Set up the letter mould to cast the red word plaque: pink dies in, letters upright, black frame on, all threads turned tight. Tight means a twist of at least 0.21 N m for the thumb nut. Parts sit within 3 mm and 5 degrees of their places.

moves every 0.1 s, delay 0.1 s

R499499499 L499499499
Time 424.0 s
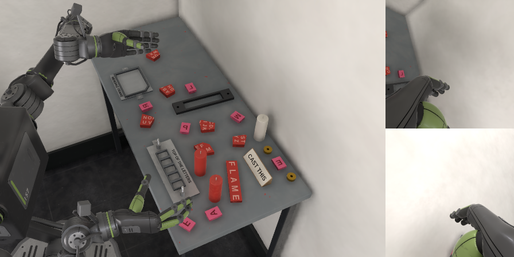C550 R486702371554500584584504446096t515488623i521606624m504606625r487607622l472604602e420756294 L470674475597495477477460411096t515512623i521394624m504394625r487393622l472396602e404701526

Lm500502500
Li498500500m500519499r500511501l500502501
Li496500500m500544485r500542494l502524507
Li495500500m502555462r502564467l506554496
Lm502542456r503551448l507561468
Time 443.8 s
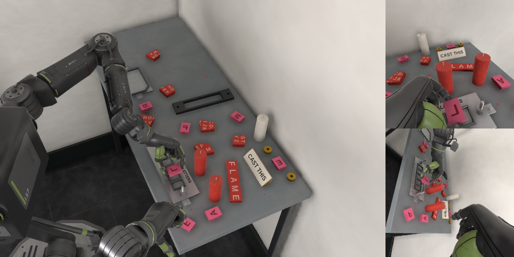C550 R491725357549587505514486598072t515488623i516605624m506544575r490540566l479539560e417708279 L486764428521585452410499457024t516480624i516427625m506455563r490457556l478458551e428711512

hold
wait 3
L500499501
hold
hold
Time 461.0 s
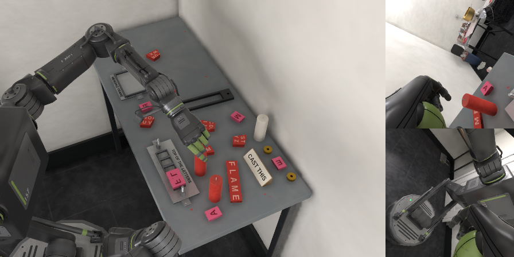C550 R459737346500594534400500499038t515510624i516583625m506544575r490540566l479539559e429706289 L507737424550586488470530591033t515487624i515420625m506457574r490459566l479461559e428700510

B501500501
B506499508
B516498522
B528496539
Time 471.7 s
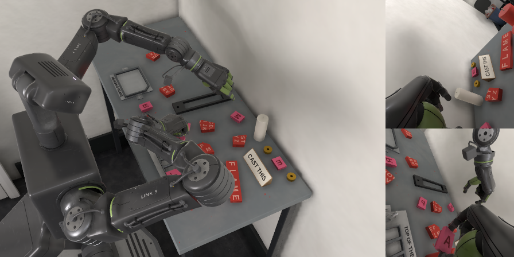C550 R489745441529596502547484587024t513520624i515572625m506545562r490543556l478542551e509677361 L529737484550586510435530570033t515487624i515420625m506457574r490459566l479461559e422700529

R493516499498518503500
R493517498497519503500t504524494
R494518496496519503500
R494518495495518503500
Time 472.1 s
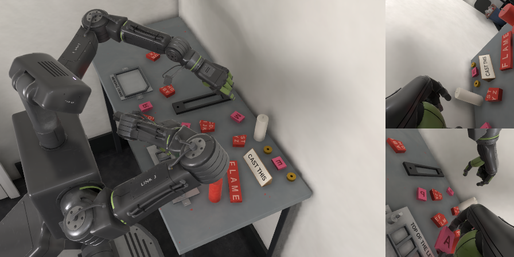C550 R486754440523597489573490568024t514520624i515572625m506545562r490543556l478542551e507679379 L529737485550586510435530570033t515487624i515420625m506457574r490459566l479461559e422700529

R495519495494517502500e492506529
R495517495493515501500
R495515495494513501500
R497513495495511501500e498513516
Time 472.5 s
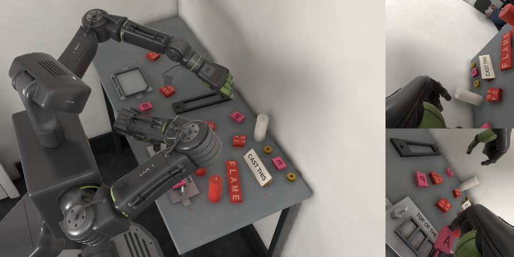C550 R484761438517596477586497552024t515520624i515572625m506545562r490543556l478542551e505681388 L529737485550586510435530570033t515487624i515420625m506457574r490459566l479461559e422699529

R498510495496508500500e501514511
R498505497497504500500e502510506
Re500503502
hold
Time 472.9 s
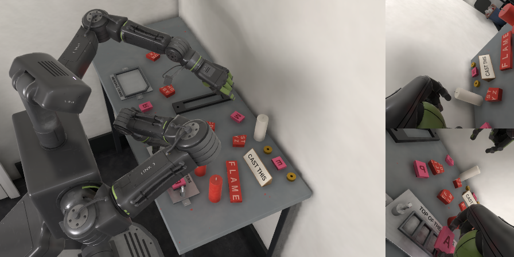C550 R483765437514594470590500543024t515520624i515572625m506545562r490543556l478542551e504686393 L529737484550586510435530570033t515487624i515420625m506457574r490459566l479461559e422700529

hold
R499503498
R499507497500500501500
R499509497e504510501
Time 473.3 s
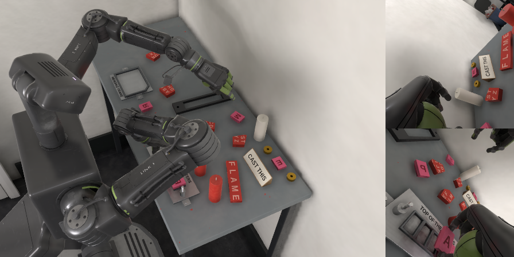C550 R483766437514594470590500543024t515520624i515572625m506545562r490543556l478542551e504687393 L529737484550586510435530570033t515487624i515420625m506457574r490459566l479461559e422700529

R500508497501501500500t501524494e505513501
R500506498501501500500
R499503498
R499501498
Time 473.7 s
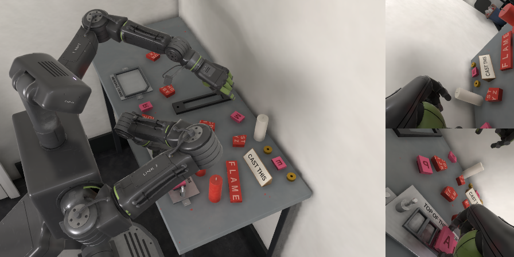C550 R483769436513595470591501542024t514520624i515572625m506545562r490543556l478542551e506691394 L529737485550586510435530570033t515487624i515420625m506457574r490459566l479461559e422700529

R500501498
R500501498
R500502498
R500504499e502507501
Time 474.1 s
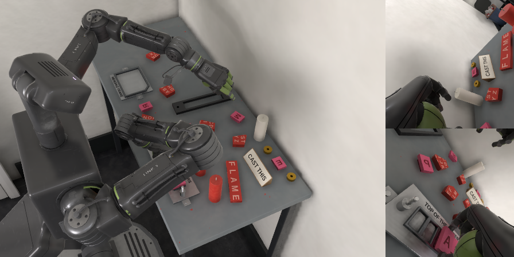C550 R483770436513595470591501542024t514520624i515572625m506545562r490543556l478542551e506692394 L529737485550586510435530570033t515487624i515420625m506457574r490459566l479461559e422700529

R499504499e504512501
R500503499
R500501499
hold
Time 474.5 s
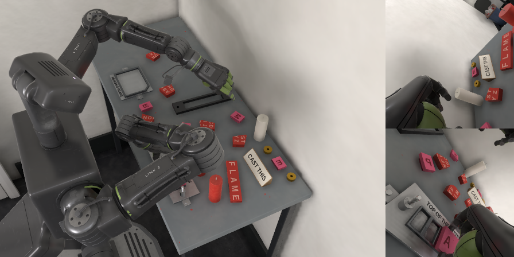C550 R483772436513595471591501542024t514519624i515572625m506545562r490543556l478542551e507695394 L529737484550586510435530570033t515487624i515420625m506457574r490459566l479461559e422700529

hold
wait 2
Rt501512498i502488498 L505504502501500501500t500504500i500496500
Rt500501500i500499500 L511510507501500502500
R500499499t500498500i500502500 L517517511502499502500t500503500
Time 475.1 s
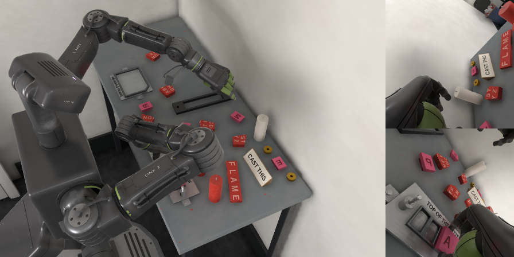C550 R483772436513595471591501542025t514519624i515573625m506545562r490543556l478542551e507695394 L531739486549586511434529570036t515488624i515418625m506457574r490459566l479461559e423700529

Rt500496500i500504500 L520522514503499502500
Rt500494500i500507500m500499503r500499502l500499501 L520530513503499503500
Rt501495500m500499507r500498504l500499503 L518535512503499505500
R499498499t501498500i500503500m500498507r500499503 L514535507504498508500e522508489
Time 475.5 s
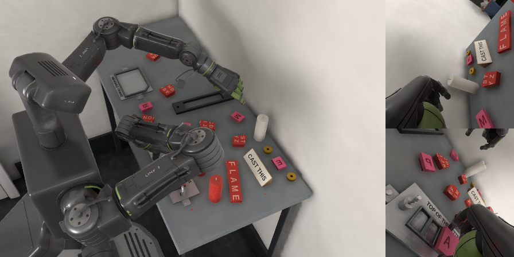C550 R483772436513595470591501542032t514514625i515579626m506544564r490542557l478541552e507695394 L539750492545588514432523570038t515490624i515416625m506457574r490459566l479461559e430705526

Rm500499507r500499506l501499506 L509531503505497511500
R499497498m500500505 L504523500506498511500
R499495498r500499505l501499504 L502518500505498510500
R500492499m500501502r500500502l500499502 L501512499503498508500
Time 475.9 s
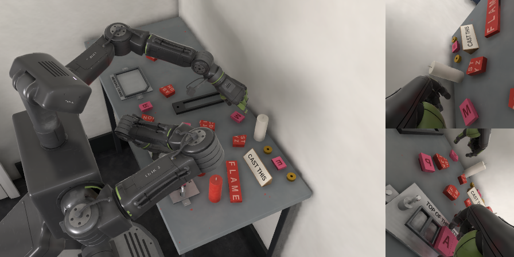C550 R483771436513595470591501542034t515513625i515580626m506543573r490541564l479540558e507695394 L542763494531593522428507569038t515490624i515416625m506457574r490459566l479461559e439708521

R500488499r500500502 L500508498502499506500
R500480499501498500500m500500501 L500503498502500503500
R500471498502495500500
R502460497504492499500 L499498499
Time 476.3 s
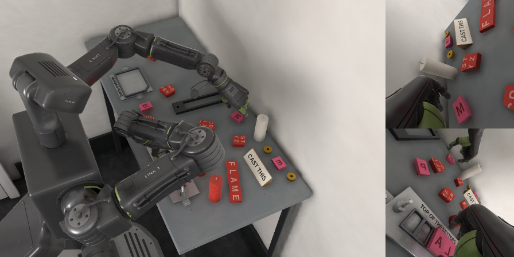C550 R483764436514595472590500544034t515513625i515580626m506544574r490540566l478539559e507692392 L543767494523594525427500568038t515490624i515416625m506457574r490459566l479461559e443708518

R505452495506490498500
R510449493506488498500e503473458
R516451492506487497500
R525456489507486496500
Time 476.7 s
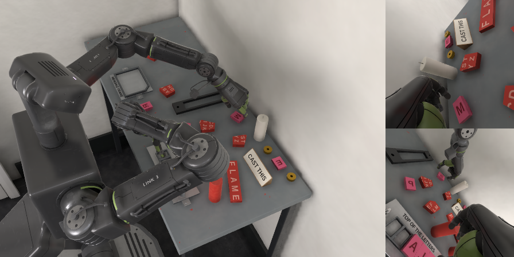C550 R486744435520596482581494558034t515513625i515580626m506544574r490540566l478539559e508681378 L542767494524594525427500568038t515490624i515416625m506457574r490459566l479461559e443708518

R533463486507485496500
R541475483507485495500
R546487481507484494500
R549499481506484494500
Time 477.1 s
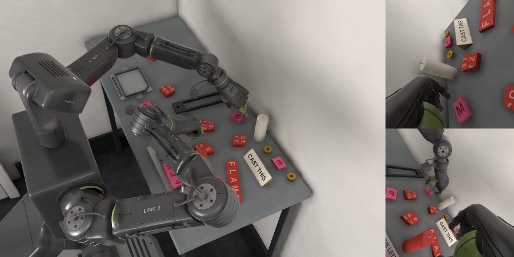C550 R502731430529596498566482573034t515513625i515580626m506544574r490540566l478539559e512681350 L542767494524594525427500568038t515490624i515416625m506457574r490459566l479461559e443708518

R550507481505485493500
R548511482505486493500e488535444
R548513482505486493500e483530450
R546517483505487492500
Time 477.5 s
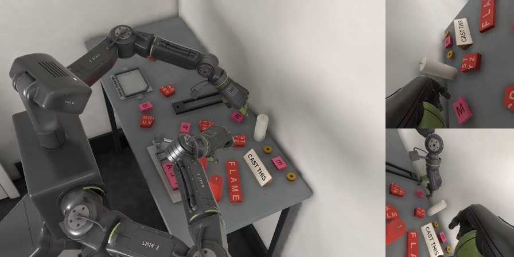C550 R524734422536592513545470584034t515513625i515580626m506544574r490540566l478539559e510697322 L543767494523594525427500568038t515490624i515416625m506457574r490459566l479461559e443708519

R541521485504489492500
R531527488503492494500
R520529493502494496500
R508526497501496497500
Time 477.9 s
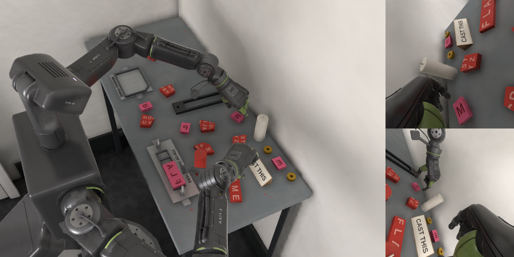C550 R541746417542587524528462588034t515513625i515580626m506544574r490540566l478539559e503710308 L543767494523594525427500568038t515490624i515416625m506457574r490459566l479461559e443708519

R501520499
R498511500
hold
hold
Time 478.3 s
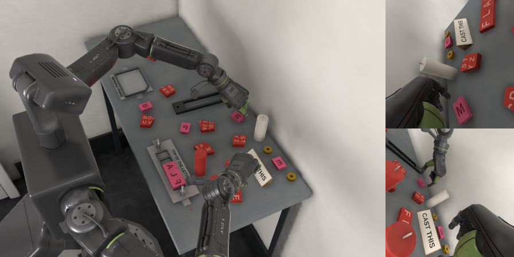C550 R542752416543587525526461588034t515513625i515580626m506544574r490540566l478539559e503713307 L542767494523594525427500568038t515490624i515416625m506457574r490459566l479461559e443708518

hold
hold
hold
R499498501
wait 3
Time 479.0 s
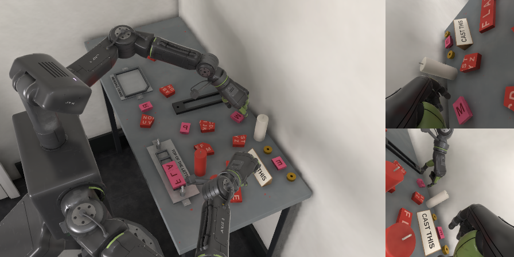C550 R542751417543587525526461588034t515513625i515580626m506544574r490540566l478539559e503713308 L542767494523594525427500568038t515490624i515416625m506457574r490459566l479461559e443708518

L501505498
L502511496
L501514497
L500511500
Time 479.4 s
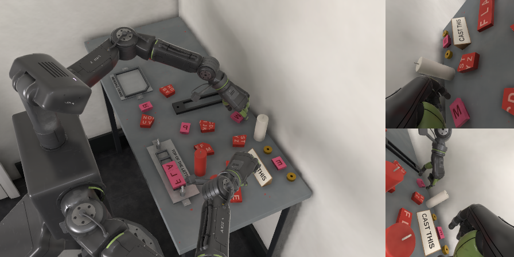C550 R542751417543587525526461588034t515513625i515580626m506544574r490540566l478539559e503713308 L543770493523594525427500568038t515490624i515416625m506457574r490459566l479461559e444709518

L499508501
L499504500
L499501500
hold
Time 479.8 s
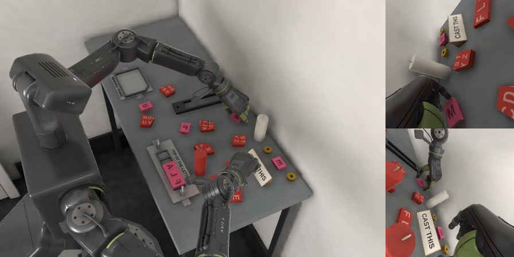C550 R542751417543587525526461588034t515513625i515580626m506544574r490540566l478539559e503713308 L543773493523594525427500568038t515490624i515416625m506457574r490459566l479461559e445712518

Lt500493500i500506500
Lt500487500i500512500
Li500512500
Lt500490500i500511500
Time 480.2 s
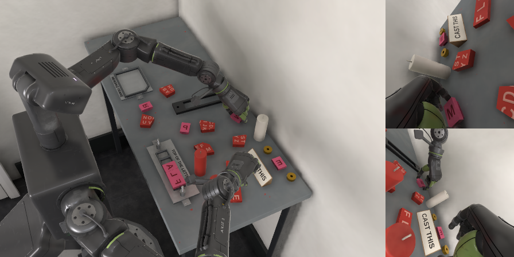C550 R542751417543587525526461588034t515513625i515580626m506544574r490540566l478539559e503713308 L543774493523594525427500568026t515482624i515424625m506457574r490459566l479461559e445712518

L499499500t500499499i500504499r500500499
Lt501490498i502512497m500500497r500500497l500500498
Lt502481495i503520494
Lt502478495i503520495m500500497r500500497l501500497
Lt502476495i502521495m500500497r500500497
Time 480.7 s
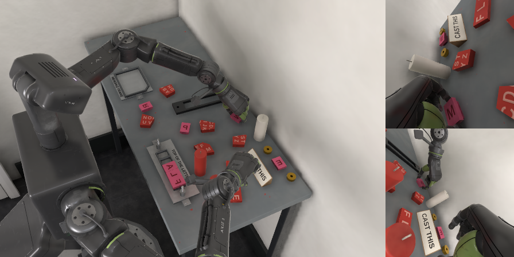C550 R542752417543587525526461588034t515513625i515580626m506544574r490540566l478539559e503713308 L543774493523594525427500568024t515481624i516428625m506457571r490459564l479460557e445712518

L499497500m500500497r500500497l501499498
L499495500m500500497r500500497l500500498
L499493500i503523494m500500497r500500497l500500498e501495499
L499492500e500493499
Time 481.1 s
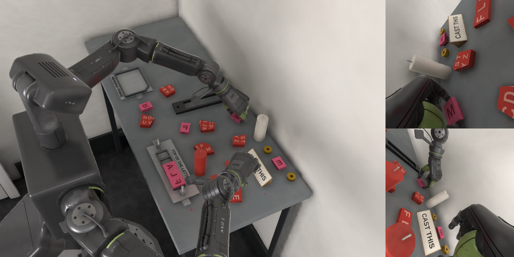C550 R542751417543587525526461588034t515513625i515580626m506544574r490540566l478539559e503713308 L544773493523594525427500568023t515480624i515427625m506457568r490459561l479460555e445711518

Lm500500497r500499497l500499498
hold
hold
L496490498499497500500m500499498r499499499l500499499
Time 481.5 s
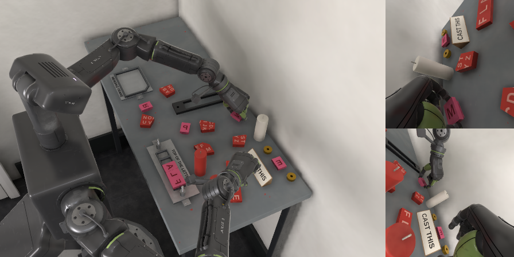C550 R542751417543587525526461588034t515513625i515580626m506544574r490540566l478539559e503713308 L544771493524594525427500568023t515480624i516427625m506457565r490459558l479459552e445709517

L492481494498494500500
L483478487498491500500
L474481480498488501500m500499499r500499499l500500499
L468486475498486501500
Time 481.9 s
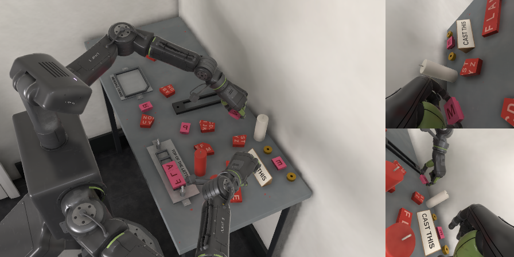C550 R542752417543587525526461588034t515513625i515580626m506544574r490540566l478539559e503713308 L540765490521594525421501562023t515480624i516427625m506456563r490458557l478458552e442704519

L465490473498484502500
L466494473497482502500e494481498
R499499501 L468496474498481502500e498484496
L468496475498482501500e502488494
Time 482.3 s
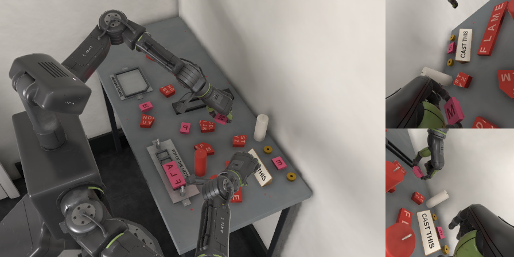C550 R542751416543587525526461588034t515513625i515580626m506544574r490540566l478539559e503713308 L525761479514595527409501542024t515480624i516427625m506455562r490457556l478459551e437693519

L469496476499482501500e505490492
L470496476499482501500e509490489
L470496476500482501500e512489486
L470495476500482501500e515488482
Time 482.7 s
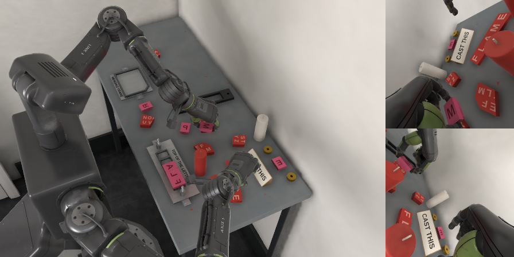C550 R542751417543587525526461588034t515513625i515580626m506544574r490540566l478539559e503712308 L510760467504596528401501513024t515480624i516427625m506455562r490457556l478459551e440687514

L469496476500482502500e517488479
L469497474501482502500e520488475
L468497474502482501500e522489470
L466498473502483501500e522489467
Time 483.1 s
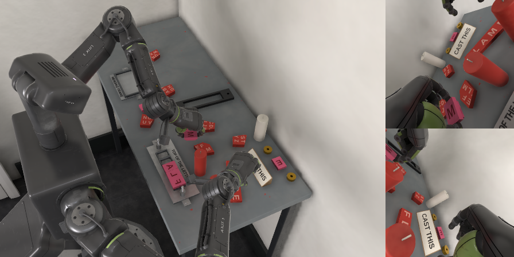C550 R542751417543587525526461588034t515513625i515580626m506544574r490540566l478539559e503712308 L498759458496596529401499489024t515480624i516427625m506455562r490457556l478459551e446683507

L465500473502484501500e522491465
L469505476502486501500
L475510481501488501500
L483514488501491501500
